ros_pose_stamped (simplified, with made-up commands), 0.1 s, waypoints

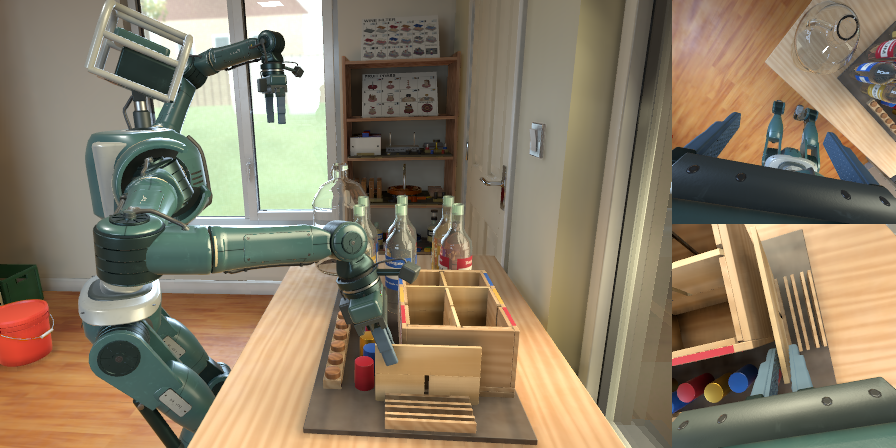R 358 -580 103, 31 -16 -94, -48 -88 -1, 15. L 388 151 460, 0 0 -100, 0 -100 0, 110. Base. Camera 30 -1167 509, 36 89 -26, 92 -38 -3
right_pose: {position: {x: 0.3576, y: -0.5803, z: 0.1026}, orientation: {x: 0.953, y: -0.247, z: 0.173, w: 0.040}}
right_gripper: {position: 0.0149}
left_pose: {position: {x: 0.3882, y: 0.1513, z: 0.4597}, orientation: {x: 1.000, y: 0.000, z: 0.001, w: 0.000}}
left_gripper: {position: 0.1100}
base: {forward: 0.0000, left: 0.0000, turn_left: 0.000}

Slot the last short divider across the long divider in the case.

right_pose: {position: {x: 0.3577, y: -0.5812, z: 0.1031}, orientation: {x: 0.953, y: -0.246, z: 0.174, w: 0.040}}
right_gripper: {position: 0.0000}
left_pose: {position: {x: 0.3881, y: 0.1514, z: 0.4598}, orientation: {x: 1.000, y: 0.000, z: 0.001, w: 0.000}}
base: {forward: 0.0001, left: 0.0001, turn_left: 0.000}
